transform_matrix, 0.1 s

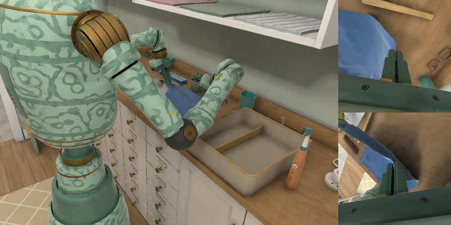R 470 -175 140, 12 66 -74, 65 -62 -44, 2. L 470 64 127, 24 -19 -95, 97 4 23, 2. Base. Camera -200 -851 600, 52 70 -49, 81 -58 3
right matrix: 0.746 0.654 0.123 0.470 0.432 -0.617 0.658 -0.175 0.506 -0.438 -0.743 0.140; gripper: 0.002
left matrix: 0.006 0.971 0.237 0.470 0.980 0.042 -0.194 0.064 -0.198 0.234 -0.952 0.127; gripper: 0.002
base: 0.000 0.000 0.000

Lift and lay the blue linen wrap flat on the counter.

right matrix: 0.793 0.593 0.140 0.478 0.404 -0.683 0.608 -0.175 0.457 -0.425 -0.781 0.131; gripper: 0.000
left matrix: 0.012 0.975 0.222 0.481 0.983 0.030 -0.183 0.063 -0.185 0.220 -0.958 0.117
